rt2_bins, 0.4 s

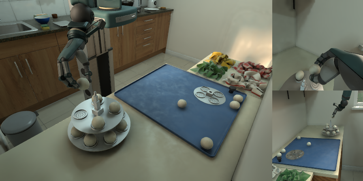R 346 -503 226, 49 -11 -86, -9 -99 8, 33, tips 15 22 124, 21 70 125, 4 70 125. Base. Camera 701 -770 494, -40 70 -59, 85 52 3

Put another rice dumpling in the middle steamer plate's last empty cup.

0 117 113 91 127 128 121 207 128 128 128 128 128 128 128 128 128 128 128 128
